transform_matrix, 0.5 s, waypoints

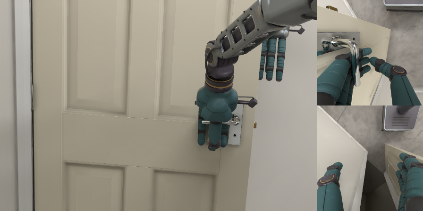R 521 -505 1150, 0 0 -100, 0 100 0, 202, tips 0 -119 232, 37 116 235, 0 116 235, -37 116 235. L 692 -38 951, 6 -44 -89, -14 88 -45, 0, tips 0 12 229, 37 -7 233, 0 -13 234, -37 -10 233. Camera 568 1328 1356, 22 -95 -21, -97 -23 5
right matrix: -1.000 0.000 -0.003 0.521 0.000 1.000 0.003 -0.505 0.003 0.003 -1.000 1.150; gripper: 0.202; thumb: 0.000 -0.119 0.232; index: 0.037 0.116 0.235; middle: 0.000 0.116 0.235; ring: -0.037 0.116 0.235
left matrix: -0.988 -0.142 0.060 0.692 -0.153 0.884 -0.442 -0.038 0.010 -0.446 -0.895 0.951; gripper: 0.000; thumb: 0.000 0.012 0.229; index: 0.037 -0.007 0.233; middle: 0.000 -0.013 0.234; ring: -0.037 -0.010 0.233

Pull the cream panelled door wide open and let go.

right matrix: -1.000 0.000 -0.001 0.522 0.000 1.000 0.001 -0.506 0.001 0.001 -1.000 1.149
left matrix: -0.994 0.067 0.091 0.702 0.035 0.947 -0.318 0.088 -0.108 -0.313 -0.944 0.961; thumb: 0.000 -0.002 0.222; index: 0.037 -0.001 0.230; middle: 0.000 -0.003 0.230; ring: -0.037 -0.004 0.230
